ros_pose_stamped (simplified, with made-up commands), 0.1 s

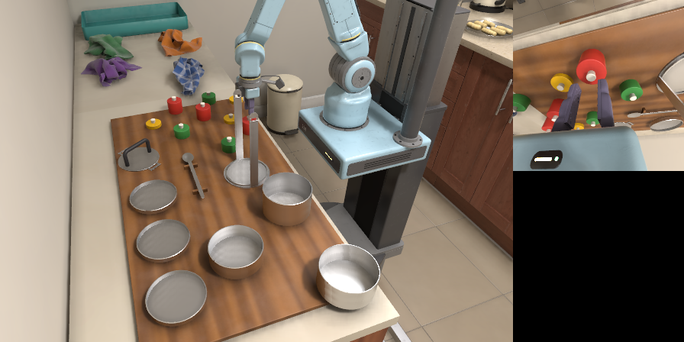R 385 -38 940, 0 0 -100, 0 100 0, 27. Base. Camera 730 971 1544, -27 -74 -62, -94 34 0
pose: {position: {x: 0.3848, y: -0.0384, z: 0.9396}, orientation: {x: 0.000, y: 1.000, z: 0.000, w: 0.000}}
gripper: {position: 0.0268}
base: {forward: 0.0000, left: 0.0000, turn_left: 0.000}

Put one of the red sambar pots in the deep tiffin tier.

pose: {position: {x: 0.3854, y: -0.0399, z: 0.9286}, orientation: {x: 0.000, y: 1.000, z: 0.000, w: 0.000}}
